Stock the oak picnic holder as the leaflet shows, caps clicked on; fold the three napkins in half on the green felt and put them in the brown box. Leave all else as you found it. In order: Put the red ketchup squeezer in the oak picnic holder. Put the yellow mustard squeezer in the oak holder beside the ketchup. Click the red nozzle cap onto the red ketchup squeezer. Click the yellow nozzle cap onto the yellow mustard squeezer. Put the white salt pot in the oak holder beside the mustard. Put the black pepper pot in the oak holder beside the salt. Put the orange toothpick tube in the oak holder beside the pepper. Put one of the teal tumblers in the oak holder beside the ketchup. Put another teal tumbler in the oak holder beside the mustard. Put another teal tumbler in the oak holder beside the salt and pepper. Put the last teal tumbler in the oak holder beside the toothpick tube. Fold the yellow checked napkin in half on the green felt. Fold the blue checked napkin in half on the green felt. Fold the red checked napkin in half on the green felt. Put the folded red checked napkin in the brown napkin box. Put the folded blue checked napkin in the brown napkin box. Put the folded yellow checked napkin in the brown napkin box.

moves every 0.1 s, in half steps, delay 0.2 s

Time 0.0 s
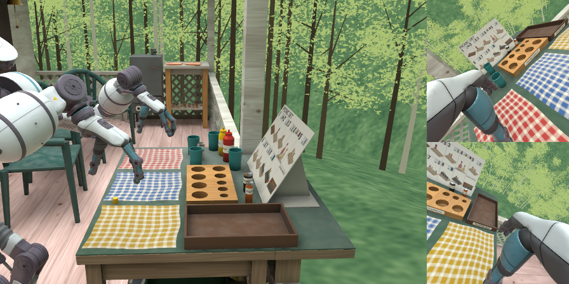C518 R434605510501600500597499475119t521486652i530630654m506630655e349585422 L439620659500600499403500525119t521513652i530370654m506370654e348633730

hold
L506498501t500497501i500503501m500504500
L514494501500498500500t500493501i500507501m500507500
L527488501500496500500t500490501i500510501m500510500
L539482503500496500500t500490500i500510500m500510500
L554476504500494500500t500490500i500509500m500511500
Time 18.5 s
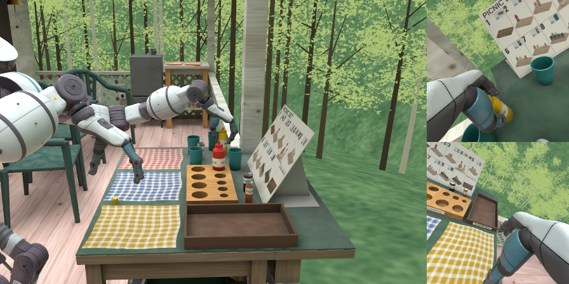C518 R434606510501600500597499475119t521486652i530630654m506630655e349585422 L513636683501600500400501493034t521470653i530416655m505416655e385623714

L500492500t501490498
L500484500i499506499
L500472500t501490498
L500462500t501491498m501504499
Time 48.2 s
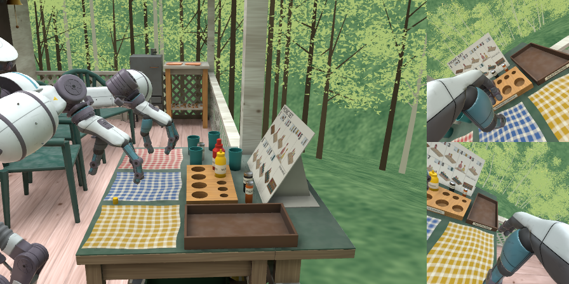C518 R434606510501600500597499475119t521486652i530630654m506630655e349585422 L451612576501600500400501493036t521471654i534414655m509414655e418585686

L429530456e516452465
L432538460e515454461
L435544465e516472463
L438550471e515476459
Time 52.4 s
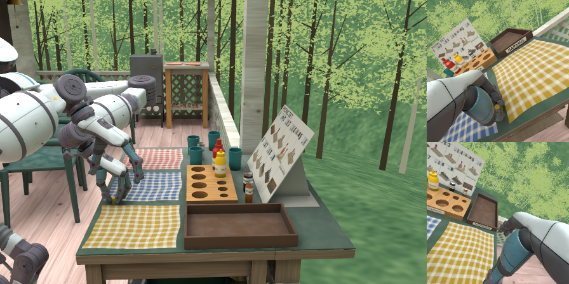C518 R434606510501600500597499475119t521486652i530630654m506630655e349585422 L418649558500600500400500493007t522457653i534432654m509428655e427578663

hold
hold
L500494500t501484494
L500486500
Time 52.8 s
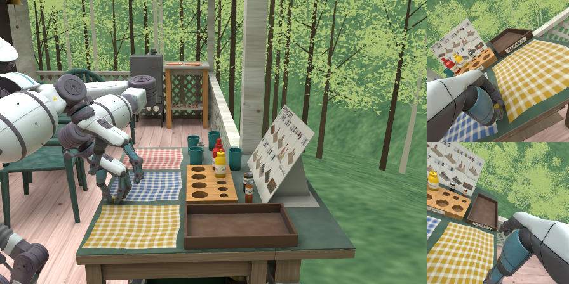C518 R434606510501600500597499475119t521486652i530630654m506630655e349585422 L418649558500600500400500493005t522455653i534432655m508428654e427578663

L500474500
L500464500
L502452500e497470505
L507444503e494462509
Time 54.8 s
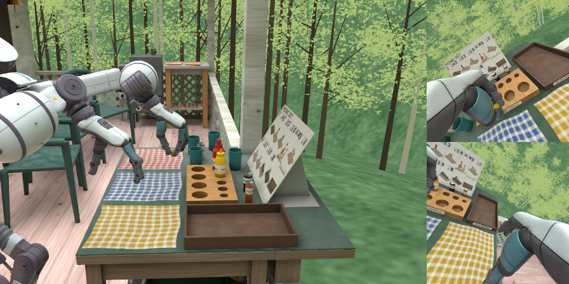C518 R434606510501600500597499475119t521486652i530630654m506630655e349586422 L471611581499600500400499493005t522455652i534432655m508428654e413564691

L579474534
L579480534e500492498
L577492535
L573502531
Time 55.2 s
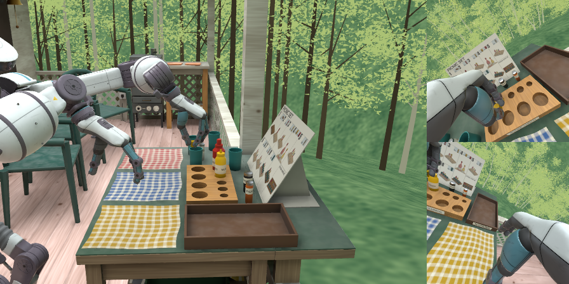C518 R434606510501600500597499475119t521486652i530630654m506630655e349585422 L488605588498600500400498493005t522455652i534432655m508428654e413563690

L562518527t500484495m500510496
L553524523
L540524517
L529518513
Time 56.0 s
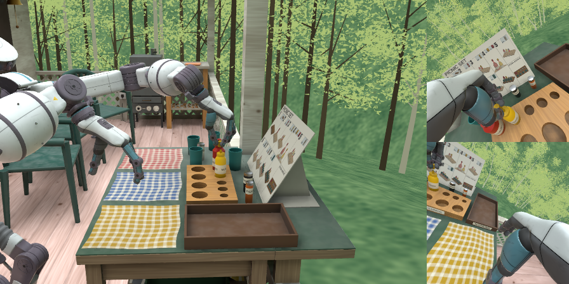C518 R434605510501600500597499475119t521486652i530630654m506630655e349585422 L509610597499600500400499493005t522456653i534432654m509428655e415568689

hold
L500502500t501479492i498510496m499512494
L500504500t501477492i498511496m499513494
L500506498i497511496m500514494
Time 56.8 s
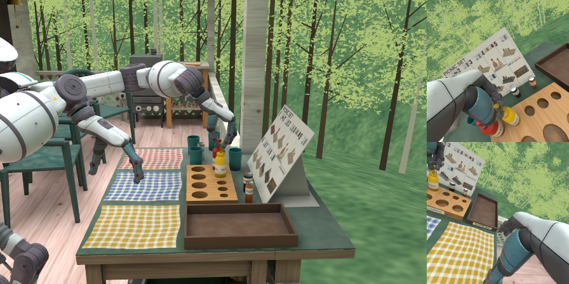C518 R434606510501600500597499475119t521486652i530630654m506630655e349585422 L509612597499600500400499493004t521455653i534434654m510427655e415568689

L500506500
L500508500
L500512500
L500514500
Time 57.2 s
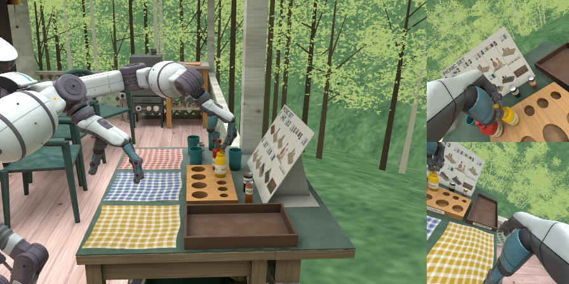C518 R434605510501600500597499475119t521486652i530630654m506630655e349585422 L509613597500600500400500493004t521455653i534434654m510427655e415568689

L502502500
Lt502477491m498515492
hold
hold
hold
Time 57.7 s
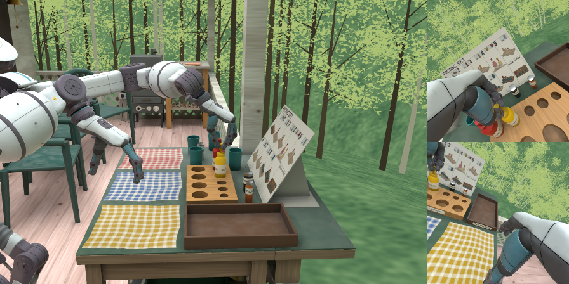C518 R434606510501600500597499475119t521486652i530630654m506630655e349585422 L510613597499600500400499493004t521455653i534434654m509427655e415568689

hold
L496500501
L494498499
hold
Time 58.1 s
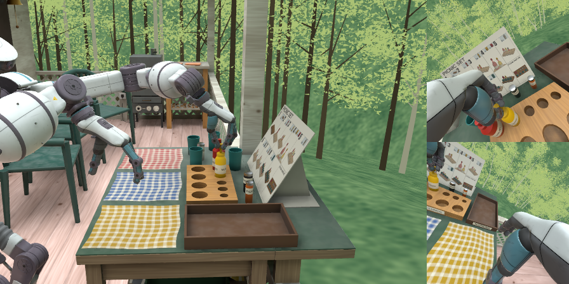C518 R434606510501600500597499475119t521486652i530630654m506630655e349585422 L509613597499600500400499493004t521455653i534434654m508428654e415568689

hold
hold
hold
hold
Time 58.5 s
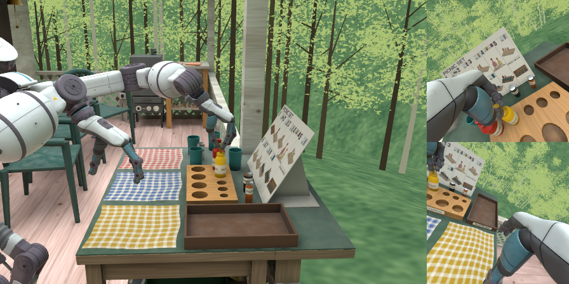C518 R434606510501600500597499475119t521486652i530630654m506630655e349585422 L509613597499600500400499493004t521455653i534434654m508428654e414568689

L500502500
L500504500
L500506500
L500506500
L500508500
L500508500
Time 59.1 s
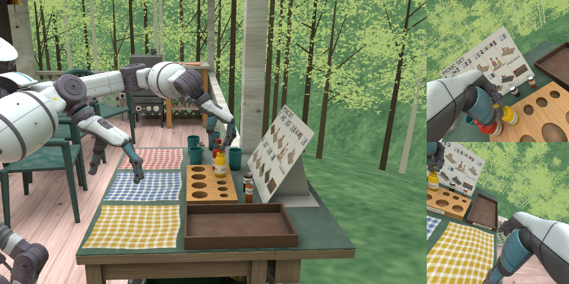C518 R434606510501600500597499475119t521486652i530630654m506630655e349585422 L509614597499600500400499493004t521455653i534434654m508428654e415568689

L500508500
L500508500
L500508500
L500508500
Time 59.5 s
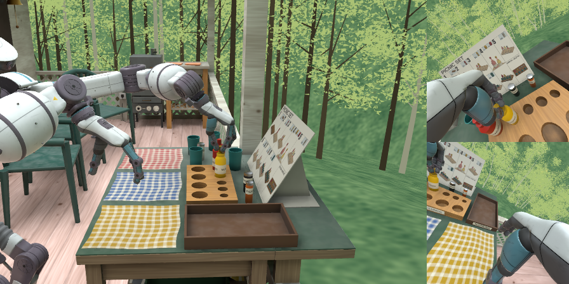C518 R434606510501600500597499475119t521486652i530630654m506630655e349585422 L509615597499600500400499493004t521455653i534434654m508428654e415569689

L500508500
L500510500
hold
hold
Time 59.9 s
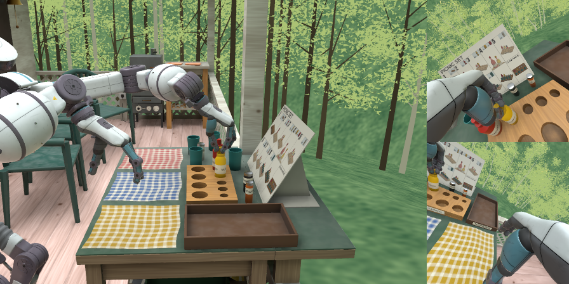C518 R434605510501600500597499475119t521486652i530630654m506630655e349585422 L509616597500600500400500493004t521455653i534434654m508428654e415570689

L500512500
L500516500
L500518500
L500520500
hold
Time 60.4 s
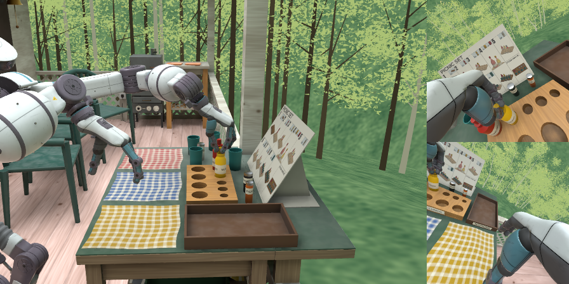C518 R433605510501600500597499475119t521486652i530630654m506630655e349585422 L509616597500600500400500493004t521455653i534434654m508428654e415570689

L500522502
hold
L500524500
Lt503477491
Li497511495m500513495
L500526502
hold
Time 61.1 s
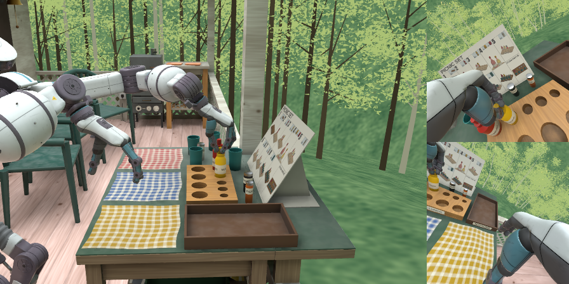C518 R433605510501600500597499475119t521486652i530630654m506630655e349585422 L509617597501600500400501493003t522455652i534434654m508428654e415570689

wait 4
L502512500500500502500
L502516500
L500514500
L498508502
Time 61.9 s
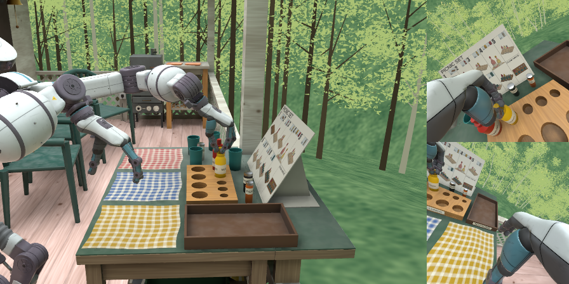C518 R433605510501600500597499475119t521486652i530630654m506630655e349585422 L509616597501600500400501492004t522455652i534434654m509427654e415570689

L500504502
L502498500
L502496500
L500496500
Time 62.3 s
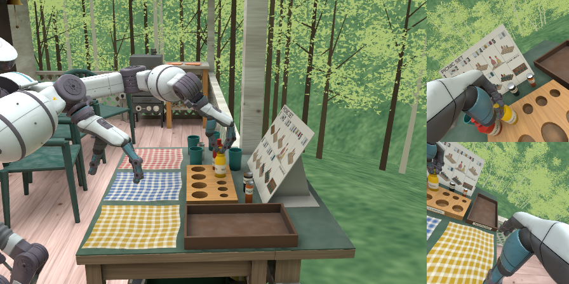C518 R434605510501600500597499475119t521486652i530630654m506630655e349585422 L509616597500600500400500492004t522455652i534434654m509427655e415570689

Lt502483494i498508497m499511495
L498496498t502484495i498507498m499510496
hold
Li498508497
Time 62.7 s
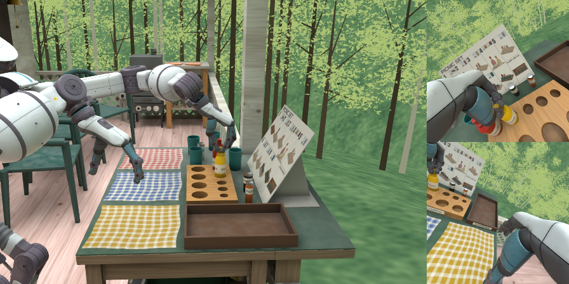C518 R434605510501600500597499475119t521486652i530630654m506630655e349585422 L509616597500600500400500493004t522455652i534434654m509427655e415570689

hold
hold
hold
L500500500t501492498i499504499m500505498
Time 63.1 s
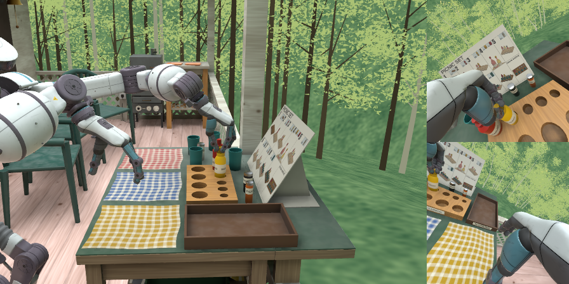C518 R434605510501600500597499475119t521486652i530630654m506630655e349585422 L509616597500600500400500493004t522455653i534434654m508427655e415570689

L500502500t500499500i499500500m500501500
Lt500501500i500499500m500499500
hold
Lt500500499i500499499m500499499
Lt500501500m500499500
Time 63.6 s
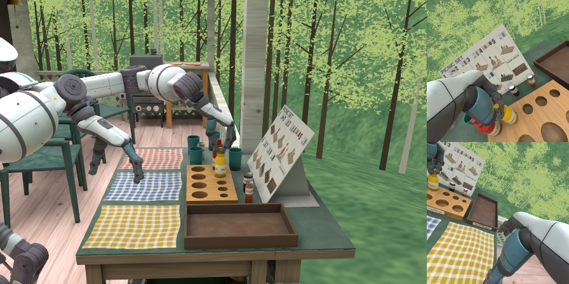C518 R434605510501600500597499475119t521486652i530630654m506630655e349585422 L509616597500600500400500493008t522457653i534432655m508426655e415570689

Lt500505500i500495500m500495500
Lt500509500i500488500m500491499
Lt500511500i499484500m501489499
Lt500511500i499486500m501490500
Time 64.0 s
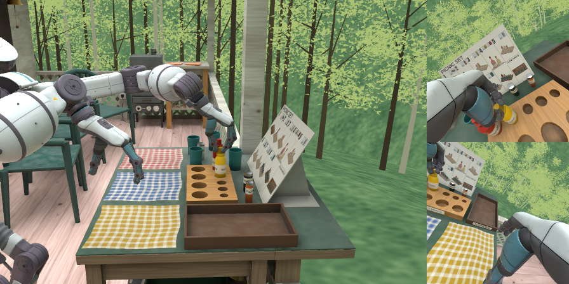C518 R434606510501600500597499475119t521486652i530630654m506630655e349585422 L509616597500600500400500493014t522460653i534428654m508422655e415570689

Lt500511500i500489500m501491500
Lt500511500i500490500m500491500
hold
L500498500t500504500m500497500
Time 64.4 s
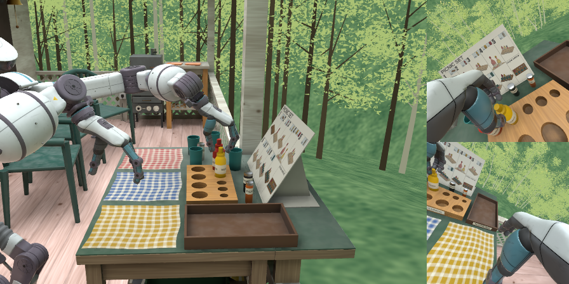C518 R434606510501600500597499475119t521486652i530630654m506630655e349585422 L509616597500600500400500493043t522474653i534411654m509409654e415570689

L500490500i500498500
L500480500
L500468500
L499458504e500478498
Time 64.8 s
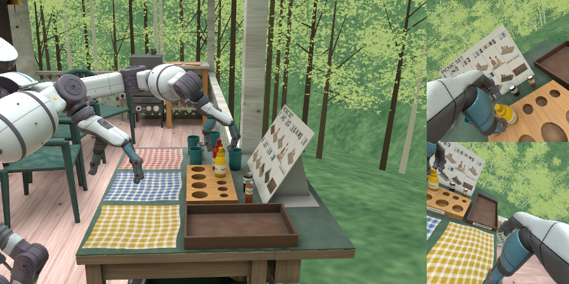C518 R434606510501600500597499475119t521486652i530630654m506630655e349585422 L509614597500600500400500493054t521479653i534405654m509405654e415570689

L496448511e494476503
L491450528e487482517
L482470556e473492540
L474490578e457502563
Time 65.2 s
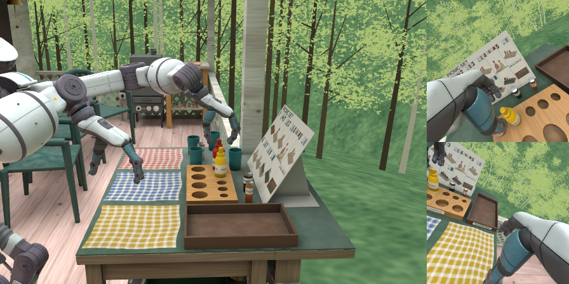C518 R434606510501600500597499475119t521486652i530630654m506630655e349585422 L508605599500600500400500493054t521479653i534405654m509405654e413566691

L469502589
L471502587
L471506585
L471508585
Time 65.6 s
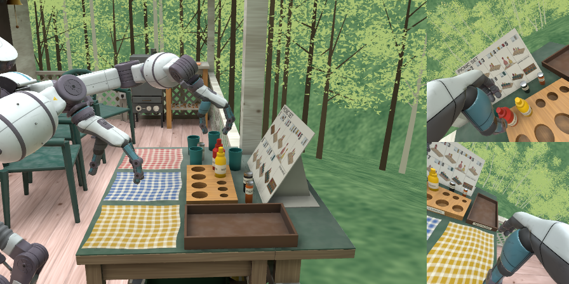C518 R434605510501600500597499475119t521486652i530630654m506630655e349585422 L502603615501600500400501493054t521479653i534405654m509405654e403568705

L473514586e443512557
L475518586
L477520586
L477524586
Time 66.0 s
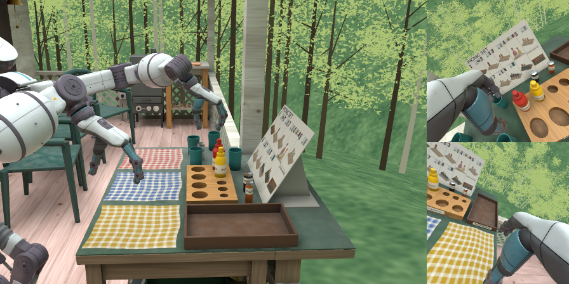C518 R434606510501600500597499475119t521486652i530630654m506630655e349585422 L496605634501600500400501493054t521479653i534405654m509405654e391571717

L479528585
L481534583
L482538579
L485548572
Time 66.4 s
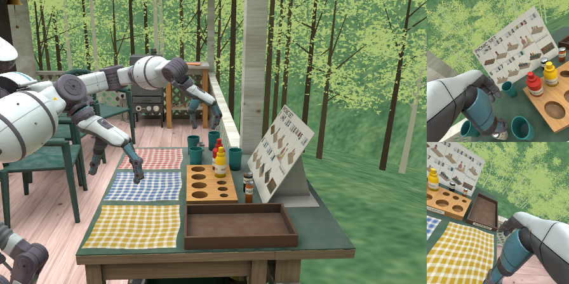C518 R434606510501600500597499475119t521486652i530630654m506630655e349585422 L491610652500600500400500493054t521479653i534405654m509405654e378576727

L488562555
L490574536
L497574517
L499564504e496504503
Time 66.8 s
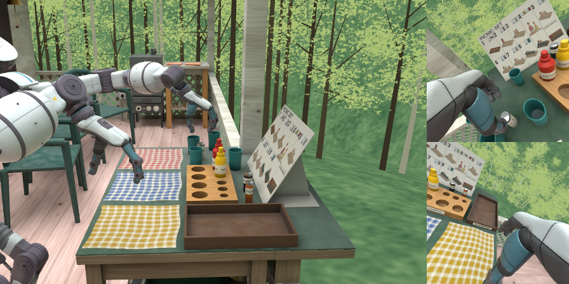C518 R434605510501600500597499475119t521486652i530630654m506630655e349585422 L488622666500600500400500493054t521479653i534405654m509405654e369580733

L500552498
L500536498500500500500
L498528500
L500514500
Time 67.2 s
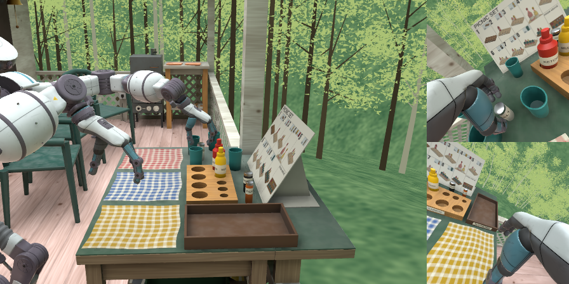C518 R434606510501600500597499475119t521486652i530630654m506630655e349585422 L488635667500600500400500493054t521479653i534405654m509405654e368582733

L500506500
hold
L500500500
hold
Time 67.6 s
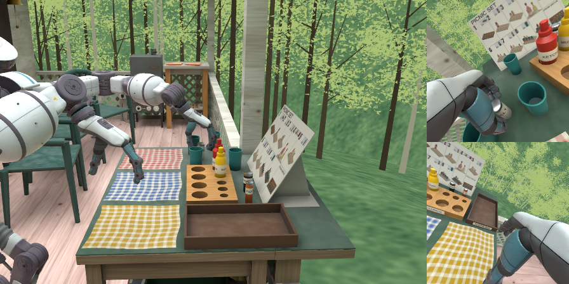C518 R434606510501600500597499475119t521486652i530630654m506630655e349585422 L488638667500600500400500493054t521479653i534405654m509405654e368582733

hold
L500500498t500497500i500502500m500503500
Lt500493500i500505500m500506500
L500500498t500491500i500509500m500509500
Lt500489500i500510500m500510500
Lt500490500i500511500m500511500
Lt500491500i500510500m500506500
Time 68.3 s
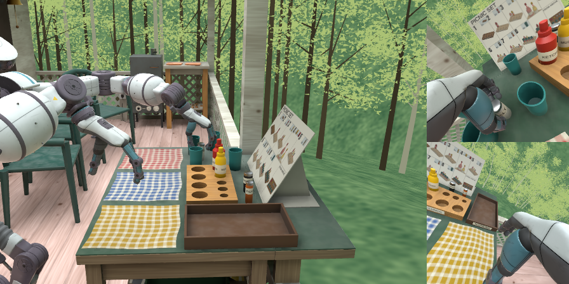C518 R434606510501600500597499475119t521486652i530630654m506630655e349585422 L488638667500600500400500493040t522472653i534412654m509412654e368582733

Lt500498500i500504500m500501500
Li499500500m500502499
Lt501492498i499503499m500506498
Lt501487496i499505498m500508497
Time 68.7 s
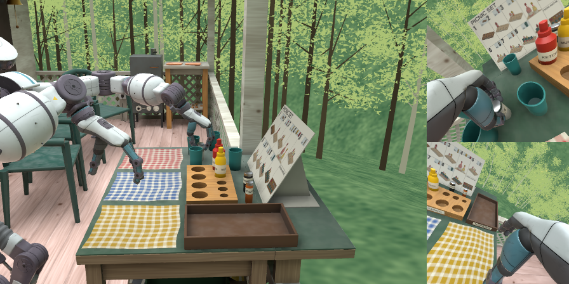C518 R434606510501600500597499475119t521486652i530630654m506630655e349585422 L488638667500600500400500493027t522466654i534420655m509418655e368582733

Lt501488497
Lt501487497i499506499m499508498
hold
Li499507499
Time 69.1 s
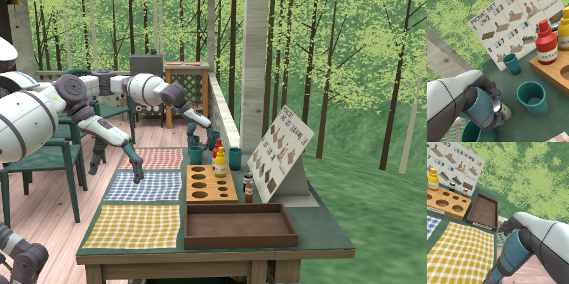C518 R434606510501600500597499475119t521486652i530630654m506630655e349585422 L488638667500600500400500493025t522465653i533420654m509419654e368582733

Lt500487497m500508497
hold
hold
L500494500
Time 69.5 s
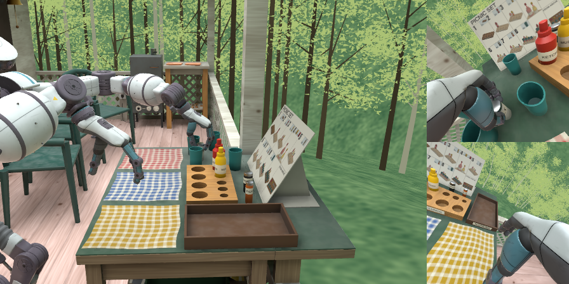C518 R434606510501600500597499475119t521486652i530630654m506630655e349585422 L488638667500600500400500493024t522465653i533421655m509420655e368582733

L500486500
L500474500
L500466500
L500454500t500485496
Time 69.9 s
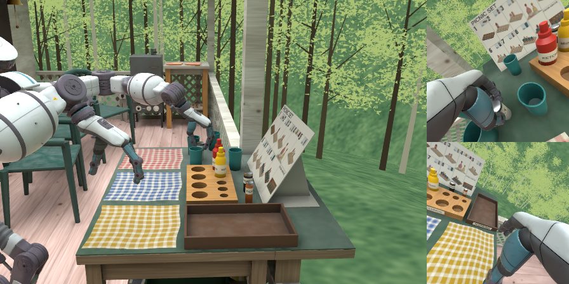C518 R434606510501600500597499475119t521486652i530630654m506630655e349585422 L488636667500600500400500493025t522465653i533421655m509420655e368582733

L500444500t500483496i499507498m500509497
L501432496t501482495i499508497m500510496
L500426490
Re500498500 L497430472e518480489
